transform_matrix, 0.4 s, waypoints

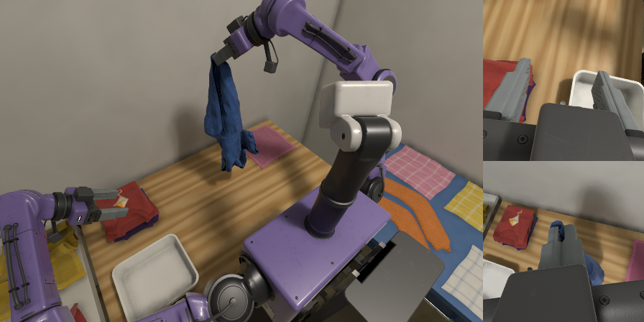R 497 -33 595, 70 33 -63, 43 -91 0, 4. L 465 364 285, 3 -76 -65, -100 -4 1, 69. Base. Camera -42 302 865, 54 -42 -73, -60 -80 1
right matrix: 0.569 0.425 0.704 0.497 0.265 -0.905 0.332 -0.033 0.779 -0.002 -0.627 0.595; gripper: 0.004
left matrix: 0.036 -0.999 0.028 0.465 -0.645 -0.045 -0.763 0.364 0.763 0.009 -0.646 0.285; gripper: 0.069
base: 0.000 0.000 0.000

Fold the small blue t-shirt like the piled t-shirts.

right matrix: 0.582 0.425 0.693 0.547 0.272 -0.905 0.327 0.016 0.766 -0.002 -0.643 0.542; gripper: 0.002
left matrix: 0.092 -0.992 0.086 0.461 -0.695 -0.126 -0.708 0.369 0.713 0.005 -0.701 0.285
